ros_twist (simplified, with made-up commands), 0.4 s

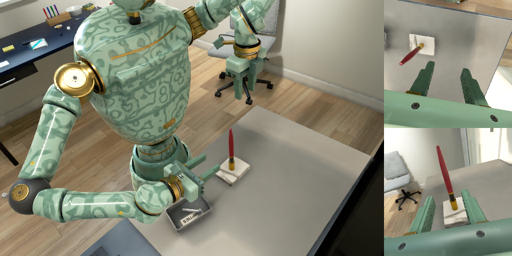R 457 -96 143, 4 98 -17, 100 -4 -1, 45. L 431 101 269, -1 0 -100, 8 100 -1, 45. Base. Camera 813 -428 741, -57 46 -68, 70 70 -11

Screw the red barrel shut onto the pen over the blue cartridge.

finished: true
